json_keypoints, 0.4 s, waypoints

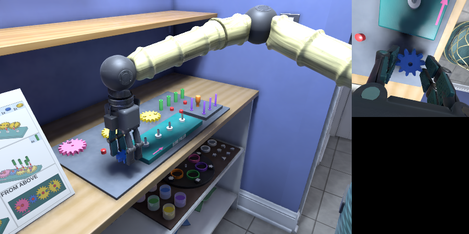R 711 96 72, 0 0 -100, -100 -3 0, 55. Base. Camera 215 474 491, 57 -69 -45, -77 -64 0
{"arm": {"points": [710.3, 95.2, 191.5, 747.9, 96.9, 71.6, 673.2, 94.5, 71.4]}, "base": [0.0, 0.0, 0.000]}

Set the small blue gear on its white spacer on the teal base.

{"arm": {"points": [724.1, 17.2, 213.1, 756.8, 13.6, 93.2, 692.1, 20.6, 93.0]}, "base": [0.0, 0.0, 0.001]}
